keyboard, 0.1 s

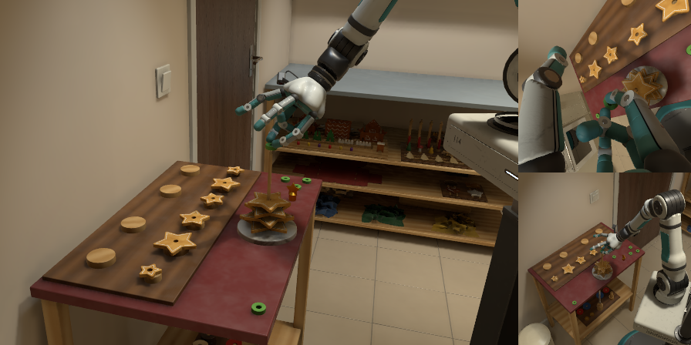R 43 337 1015, -61 75 -25, 79 53 -32, 70, tips 0 -93 146, 14 -4 147, -12 -17 93, -8 13 148, -86 -28 147. Base. Camera 566, 1 38 92, 100 -4 0

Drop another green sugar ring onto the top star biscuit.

> f3 x15
